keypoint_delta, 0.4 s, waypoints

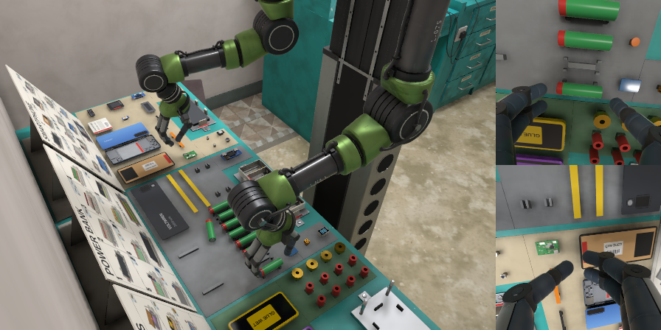R -210 779 982, -12 99 -8, -81 -14 -56, 11, tips 0 -15 145, 12 14 146, -12 14 147. L 69 818 579, -2 100 -2, 83 3 56, 76, tips 0 47 145, 12 -46 146, -12 -46 146. Base. Camera 1670, 1 67 74, 100 -2 0

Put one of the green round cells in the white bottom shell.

R497499502494499499502500504t500500500i500500500m500499500 L496525500502497503510503507t500500500 B500500500
